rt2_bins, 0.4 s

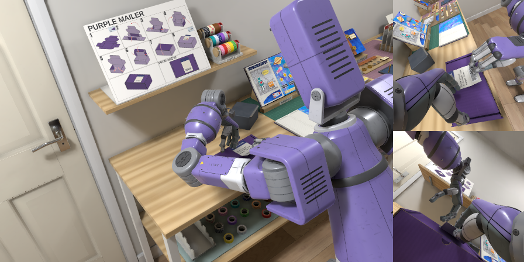R 450 -25 898, 84 5 -55, 55 3 84, 0, tips 15 43 124, 21 53 126, 4 54 124, -12 50 121. L 512 50 921, -19 33 -92, -29 88 38, 60, tips 15 -9 125, 21 -84 125, 4 -84 125, -12 -85 122. Base. Camera -370 638 1736, 73 -38 -56, -53 -84 -12

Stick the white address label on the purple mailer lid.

0 128 128 128 128 128 128 255 128 127 128 128 128 128 128 128 128 128 127 128 131 101 113 128 128 128 96 128 128 128 128 128 128 128 128 128 128 128 128 128 128 128
